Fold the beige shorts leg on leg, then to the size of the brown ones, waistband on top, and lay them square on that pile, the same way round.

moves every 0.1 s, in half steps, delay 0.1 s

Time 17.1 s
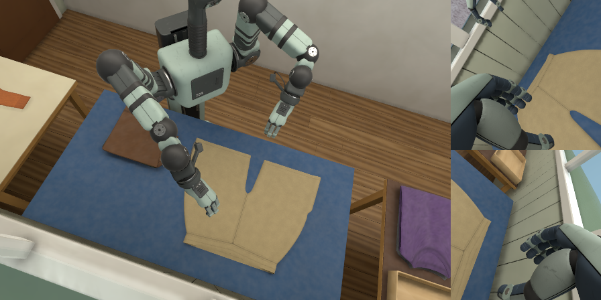C566 R499696292497600494576499435050t512508604i518571605m503571605r490571602e438639368 L557701363500600500551500586050t512492605i518430606m504429605r490429602e533634431

R491562486500488502500 L447530508500536502500
R492560486500488502500 L447530510500536502500e512504492
R492560486498490502500 L447530510500536500500e511502494
R490560488498490502500 L449528512500536500500e508504491
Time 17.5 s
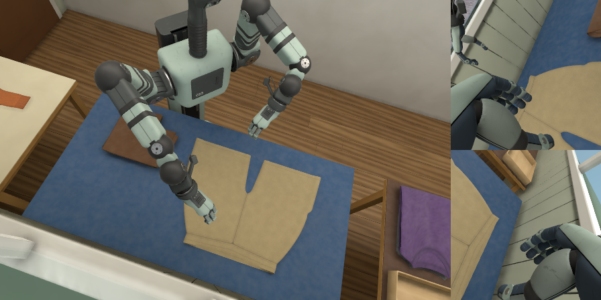C566 R498710289496600493581499442050t512508604i518571605m503571605r490571602e437643362 L545708365500600500572500569050t512492605i518430606m504429605r490429602e535635430

R492558490498488500500 L450528517500534500500e510502490
R492558490498488500500 L449528519500534500500e510504490
R492556488498490502500 L451526519500534502500e512504490
R492556488498490502500 L453526519500534502500e514504491
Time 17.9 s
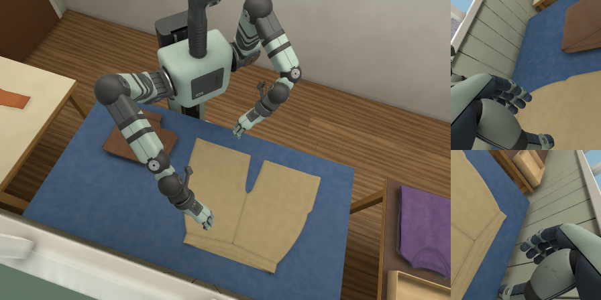C566 R496723286496600492586499449050t512508604i518571605m503571605r490571602e436648355 L534714367500600500588499548050t512492605i518430606m504429605r490429602e537635429

R494554489498490502500 L455526520500532500500e514504491
R494554491498490502500 L457526522500532500500e512504490
R492552490498490502500 L457524524498532500500e512504490
R492550490498490500500 L459522523498530500500e512504490
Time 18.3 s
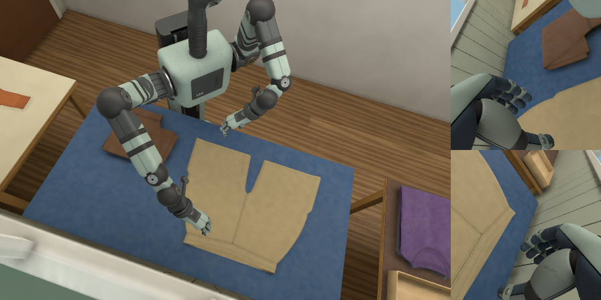C566 R494735283495599490589500455050t512508604i518571605m503571605r490571602e437653349 L524720371500600501597500525050t512492605i518430606m504429605r490429602e539636427

R494548491498492500500 L461522523500528500500e513506488
R496546491498492502500 L463522523500526502500e513506486
R495542493498492502500 L467520524500526502500e513506486
R495540493498492500500 L469520524500524500500e513506488
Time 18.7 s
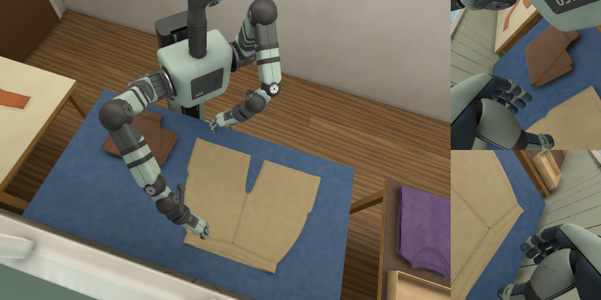C566 R492746280495599488592500461050t512508604i518571605m503571605r490571602e438660344 L515725375500600500600500504050t512492605i518430606m504429605r490429602e541636426

R495538493498492500500 L469518524500524500500e513508488
R495536493498494500500 L469516524500522500500e511508488
R495534495500494502500 L473516523500520500500e503506486
R497530495500494502500 L475514522500518500500e501506486
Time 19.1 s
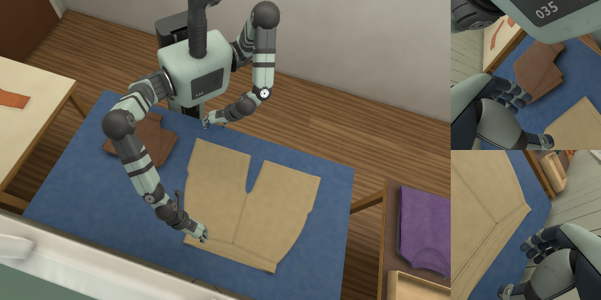C566 R491755278496599487594499467050t512508604i518571605m503571605r490571602e438666340 L509730380500600500599500486050t512492605i518430606m504429605r490429602e543637424

R500518498 L485508513500512500500e502506490
R500504502 Le503504494
hold
hold
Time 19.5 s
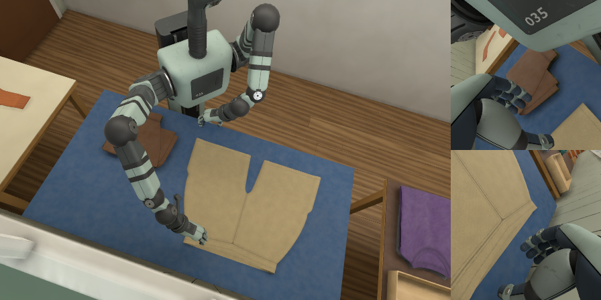C566 R490759277496599487595500469050t512508604i518571605m503571605r490571602e439669338 L505732382500600500597500477050t512492605i518430606m504429605r490429602e543638422

L501500504
hold
R502498502
R501496504
hold
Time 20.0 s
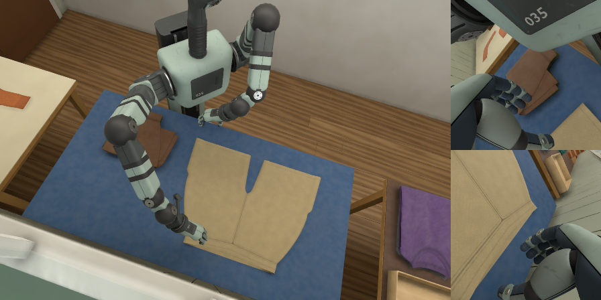C566 R490759277496599487595500469050t512508604i518571605m503571605r490571602e439669338 L505732382500600500597500477050t512492605i518430606m504429605r490429602e543638422

hold
hold
R502508502 L495518505e507508485
R502516502 L488538508500502500500e511514474
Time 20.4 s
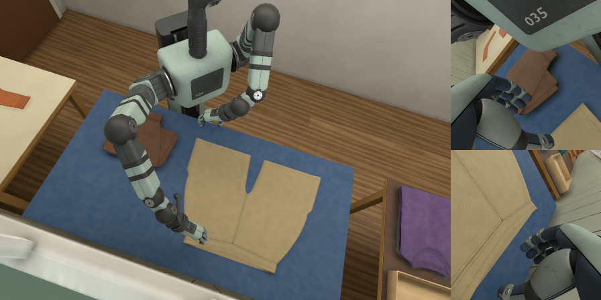C566 R490759277496599487595500469050t512508604i518571605m503571605r490571602e439668338 L505732382500600500597500478050t512492605i518430606m504429605r490429602e543638422

R500522502 L484550509e509522463
R499526504 L484558509498502500500e512526460
R499530504 L483564513498504500500e511532453
R499530504 L483566513e512538449
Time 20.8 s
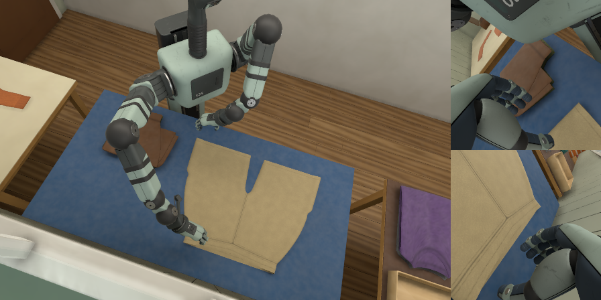C566 R490765277496599487595500469050t512508604i518571605m503571605r490571602e440671336 L502744384500600500597500476050t512492605i518430606m504429605r490429602e545642416

R500532502 L484570511500504500500e511546445
R500534502 L484572509e515554444
R500534502 L486574509500504502500e513558445
R499534504 L488574508e519564447
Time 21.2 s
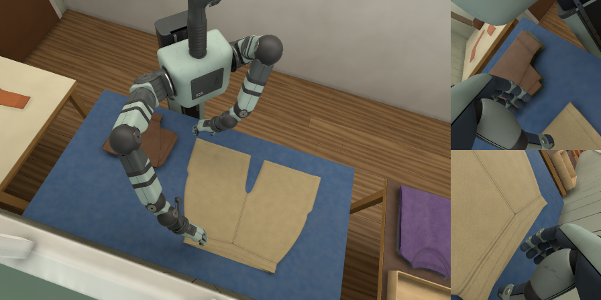C566 R490772277495599487595500469050t512508604i518571605m503571605r490571602e441676334 L498759386500600501596500473050t512492605i518430606m504429605r490429602e547651404

R499532504 L491572506498502500500e526568450
R500530502 L493566507498504500500e531570457
R500528502 L495562505e525566464
R499528504 L495558505500502500500e512560470
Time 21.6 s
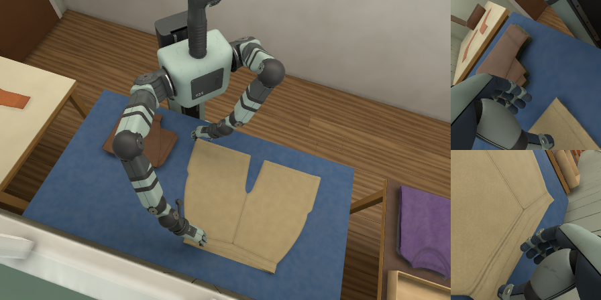C566 R490779277495599487595500469050t512508604i518571605m503571605r490571602e442681332 L496775387500600500596500471050t512492605i518430606m504429605r490429602e551665394

R499524504 L497550504500502500500e509552477
R499518504 L499542504498502500500e514548482
R499510504 L500524502e514532491
hold
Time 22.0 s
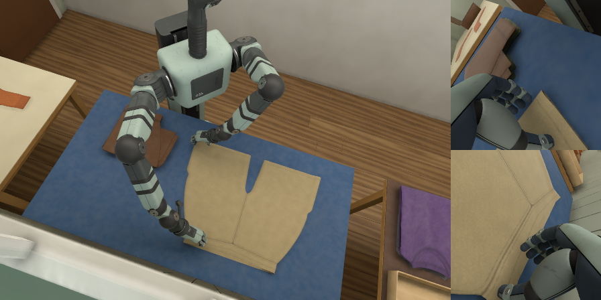C566 R490784277495599487595500469050t512508604i518571605m503571605r490571602e442685331 L496785387500600500595500469050t512492605i518430606m504429605r490429602e554677389

hold
L499498504
L499500504
R502506502 L502506502
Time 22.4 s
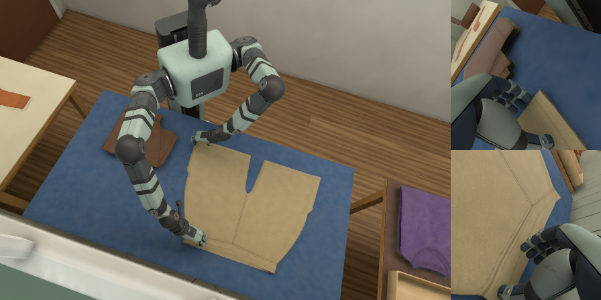C566 R490785277495599487595500469050t512508604i518571605m503571605r490571602e442685331 L496785387500600500595500469050t512492605i518430606m504429605r490429602e555678388

R502514502 L502514502
R502518502 L502516502
R502516502 L502516500
R499512504 L502512502
